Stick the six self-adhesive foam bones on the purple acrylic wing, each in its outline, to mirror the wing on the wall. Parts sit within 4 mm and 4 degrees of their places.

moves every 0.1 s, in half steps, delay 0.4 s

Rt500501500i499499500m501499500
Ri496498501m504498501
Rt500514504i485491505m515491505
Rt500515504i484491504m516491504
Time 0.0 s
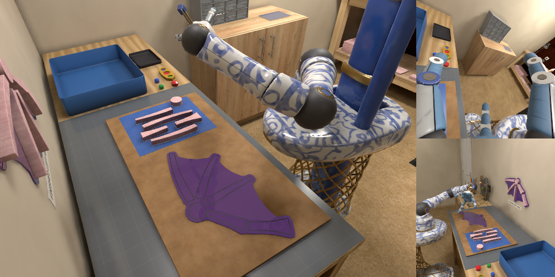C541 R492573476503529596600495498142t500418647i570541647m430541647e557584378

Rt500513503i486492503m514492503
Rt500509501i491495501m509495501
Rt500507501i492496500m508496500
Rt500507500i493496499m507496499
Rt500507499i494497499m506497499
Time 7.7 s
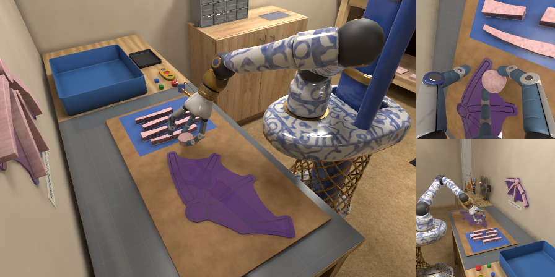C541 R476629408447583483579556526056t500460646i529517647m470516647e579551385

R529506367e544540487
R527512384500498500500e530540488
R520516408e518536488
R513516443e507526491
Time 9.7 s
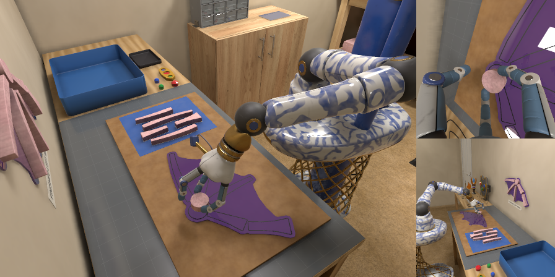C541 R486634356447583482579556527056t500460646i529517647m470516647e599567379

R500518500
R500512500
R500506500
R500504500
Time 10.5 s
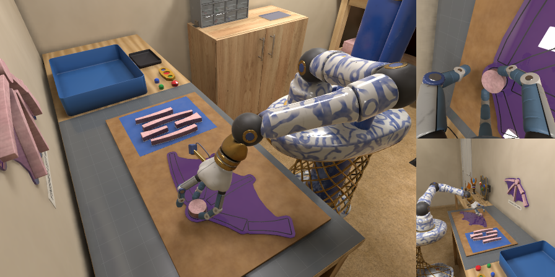C541 R485640356447583483579556526055t500460646i529516647m470516647e597570378

Ri500501500m500501500
Rt500498500i501501500m499501500
Rt500497500i502502500m498502500
R500498500
R500486502496498498500t500499500
R500474502491496493500t500502500i502502500m498502500e487474506
R498472500486496486500t500503500i503502499m497503499
R500476496482494482500
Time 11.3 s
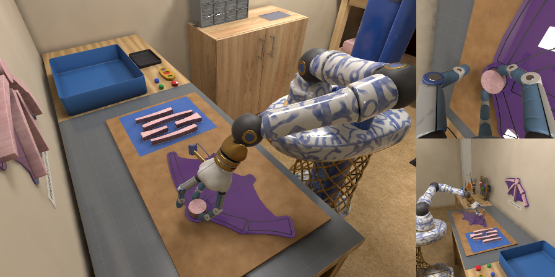C541 R485641356447583483579556526060t500458646i531517647m468516647e597570378

R502480486478492479500t500501500
R502484480478492479500m500501500
R503492476478492479500
R503496478476490481500
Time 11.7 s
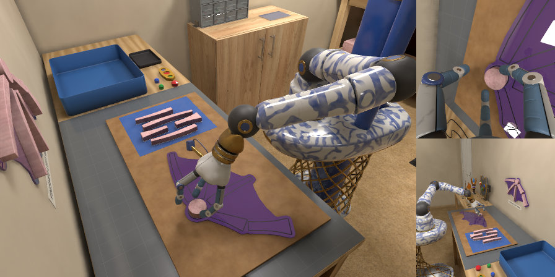C541 R485636356454585475582552524062t500460646i534519647m466519647e592562380

R502502486476492481500
R499508496480492481500e451492508
R498512500487494488500e466504502
R500516502495498495500
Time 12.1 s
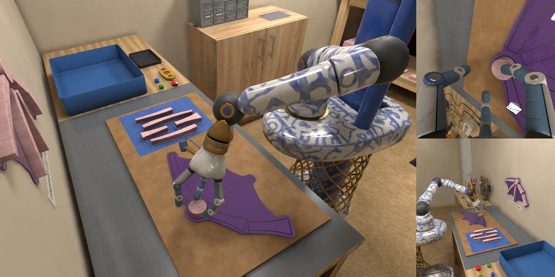C541 R486634351468586459588543521064t500460646i535519646m465520647e582555383

Ri500501501
R500508498
Ri503504502
Ri504505502
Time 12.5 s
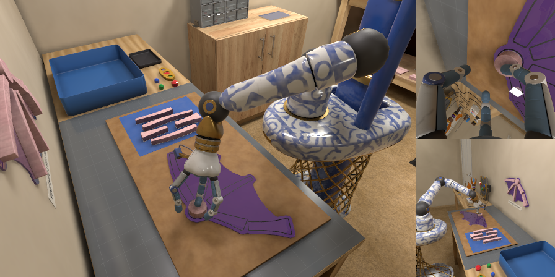C541 R486635349479583448591536521063t500460646i533518646m466520647e576554384

R500504496t500503500i500502502m502498500
R500496496t500508500i494498502m507496500
R500486498t500512500i491496501m510494500
R498472504500500502500t500512500i491496500m510494500
R497462512503498506500t500505500m504497500
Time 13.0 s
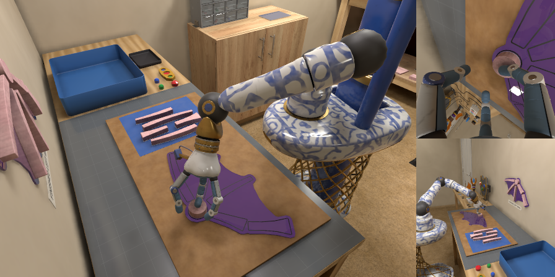C541 R486635350479583448591536521060t500461646i531517645m466520647e575554384

R492462533512490516500t500503500m504497500e517486506
R482468560521480525500t500505498i493496497m507496497e518492504
R472480593530470536500t500501500i500499500m502499500e512494503
R465492619539462543500t500504499i495497498m505498498e508496501
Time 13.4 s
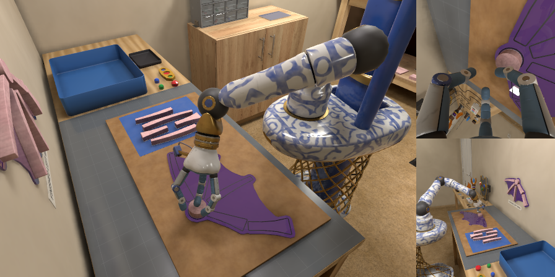C541 R486630350478583448590537522038t500474647i523513647m476514647e577551386

R463498632542456548500t500499501i503501501m499501501e502502498
R461500638545454546500t500499501m499501501e494506497
R458500640547454540500e476506499
R458502640548452534500e460506499
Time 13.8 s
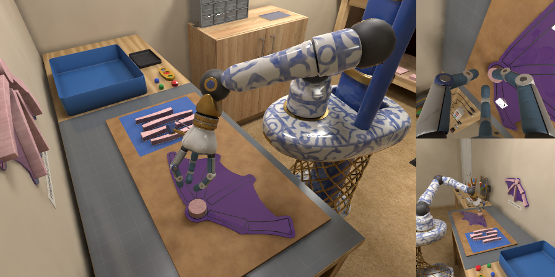C541 R480626369467586460572550548030t500476646i519511645m480512646e579550386

R458502642549452526500e441508503
R458500642550450518500e426508511
R456500640550448504500e404506524
R457502638548446490500e387508536
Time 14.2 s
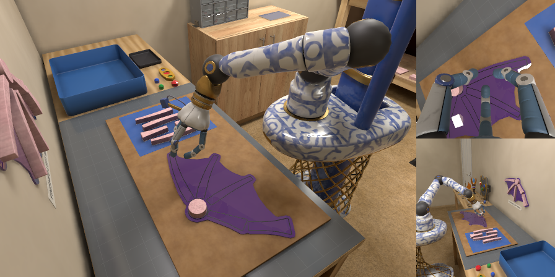C541 R472626399453584474533544583033t500476647i521512646m479512646e574550386

R454510639543444475500e368516554
R455520633539442465500e363528567
R459530618532448458500e370540576
R468536595522458456500e388548575
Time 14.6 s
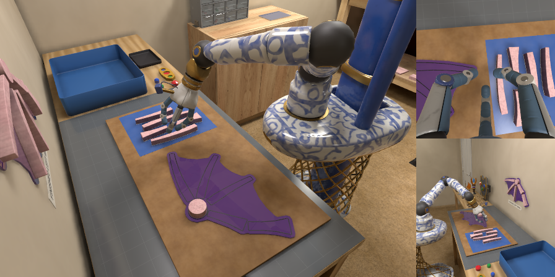C541 R463626430457589487495512599033t500475647i522512646m479512647e554552391

R480532562512474465500
R490522533505486476500
R497510510501494488500
R498504502500500496500
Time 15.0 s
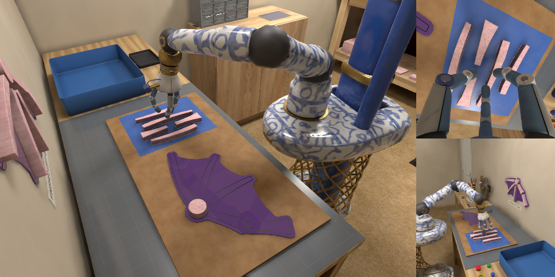C541 R455632455488599498459497591033t500475647i522512646m479512647e527560407

hold
hold
hold
R500498500
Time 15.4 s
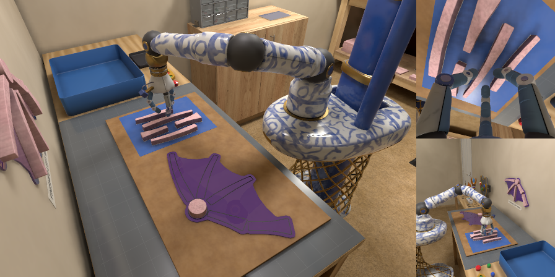C541 R454636460500600500453500588033t500475647i522512646m479512647e520564413

hold
R500498498
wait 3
R496508501
R492516503500502500500
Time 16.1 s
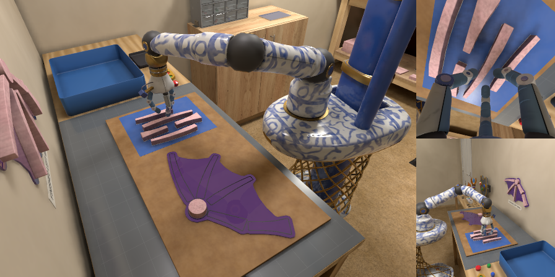C541 R454635459500600500453500588033t500475647i522512646m479512647e520564412

R494522503
R498524500
R500522500
R500518500
R502512500
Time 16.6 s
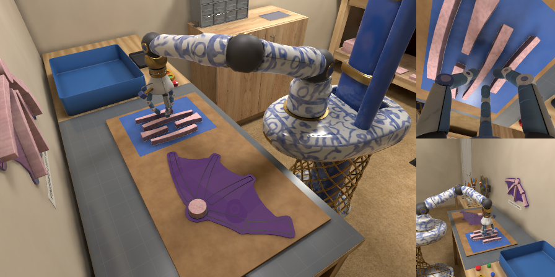C541 R453638460500600500454500589033t500475647i522512646m479512647e519565413

R502508500
hold
hold
hold
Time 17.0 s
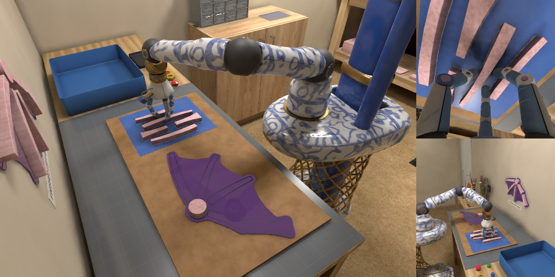C541 R453642460500600500454500589033t500475647i522512646m479512647e519567413

Rt500505501i497499501m503498501
Rt500505501
Rt500506500
Rt500505499i496498500m505497499
Rt500507497i496497499
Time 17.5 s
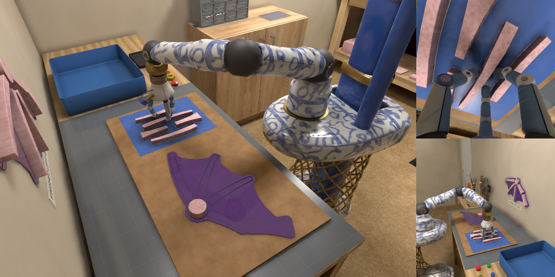C541 R453643460500600500454500589032t500476647i521512646m479512647e519567413

Rt500509496m505496498
Rt500510495i496496499m505495498
Rt500510495i497495499m504494498
Ri498493499m503492497
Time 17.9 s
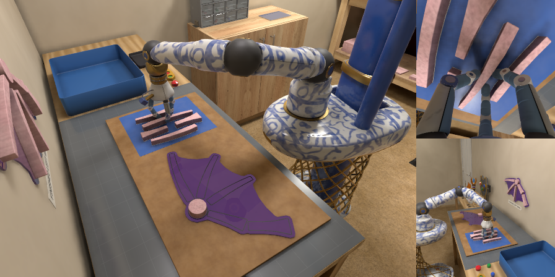C541 R453643460500600500454500589024t500481647i518511647m483511647e519567413

Rt500509496i498492498m503492497
Rt500509497i497492498
hold
hold
